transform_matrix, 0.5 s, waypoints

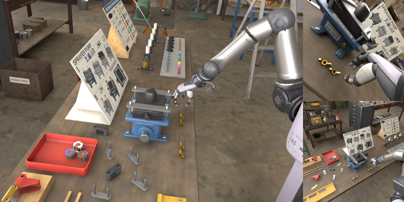R 407 -370 66, 0 0 -100, 94 -34 0, 27, tips 13 20 104, 20 59 105, 5 59 105, -8 34 56. Base. Camera 806 553 677, -23 -82 -52, -97 22 8
matrix: 0.343 0.939 0.004 0.407 0.939 -0.343 0.001 -0.370 0.002 0.004 -1.000 0.066; gripper: 0.027; thumb: 0.013 0.020 0.104; index: 0.020 0.059 0.105; middle: 0.005 0.059 0.105; ring: -0.008 0.034 0.056
base: 0.000 0.000 0.000

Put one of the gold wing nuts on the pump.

matrix: 0.323 0.946 0.003 0.421 0.946 -0.323 0.000 -0.307 0.001 0.003 -1.000 0.048; gripper: 0.026; ring: -0.008 0.034 0.055
